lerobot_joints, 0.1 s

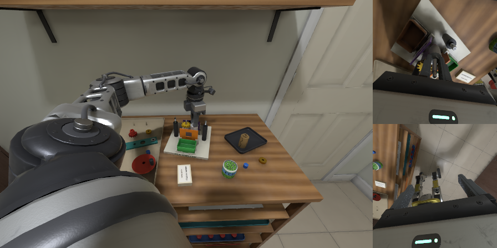R joints 138 45 -107 107 -53 98 -120, 361 -181 365, 0 0 -100, 0 -100 0, 110. L joints 61 73 -61 87 -98 90 -6, 430 463 111, 0 0 -100, -30 -95 0, 17. Torso joints 447. Base. Head 53 37. Camera 92 70 495, 48 64 -60, 80 -60 0
{"right_j1.pos": 137.9, "right_j2.pos": 44.8, "right_j3.pos": -107.0, "right_j4.pos": 107.5, "right_j5.pos": -53.3, "right_j6.pos": 97.6, "right_j7.pos": -120.0, "right_grip.pos": 100, "left_j1.pos": 61.0, "left_j2.pos": 73.3, "left_j3.pos": -61.1, "left_j4.pos": 87.2, "left_j5.pos": -97.9, "left_j6.pos": 90.4, "left_j7.pos": -5.9, "left_grip.pos": 16, "t1.pos": 447.4, "forward.pos": 0.0, "left.pos": 0.0, "turn_left.pos": 0.0, "pan.pos": 53.3, "tilt.pos": 37.1}

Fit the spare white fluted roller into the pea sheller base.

{"right_j1.pos": 137.9, "right_j2.pos": 44.8, "right_j3.pos": -107.0, "right_j4.pos": 107.5, "right_j5.pos": -53.3, "right_j6.pos": 97.6, "right_j7.pos": -120.0, "right_grip.pos": 100, "left_j1.pos": 59.8, "left_j2.pos": 73.2, "left_j3.pos": -61.6, "left_j4.pos": 86.9, "left_j5.pos": -98.3, "left_j6.pos": 88.7, "left_j7.pos": -6.0, "left_grip.pos": 0, "t1.pos": 447.5, "forward.pos": 0.0, "left.pos": 0.0, "turn_left.pos": 0.0, "pan.pos": 53.2, "tilt.pos": 37.1}
